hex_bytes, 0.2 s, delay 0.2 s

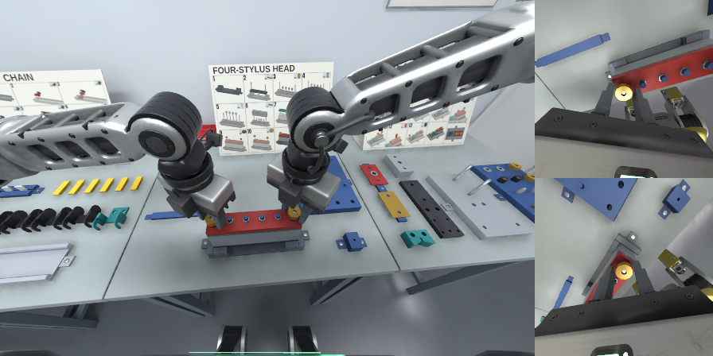R 57 323 197, 1 100 0, 79 0 -61, 33. L -113 322 182, 0 100 0, 90 0 -45, 33. Base. Head 0 48. Camera 1310, 0 74 67, 100 0 0

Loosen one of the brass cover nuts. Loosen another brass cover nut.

8018008007FD7E8D4DB318008017FB7FB808D5AB32800800800800800
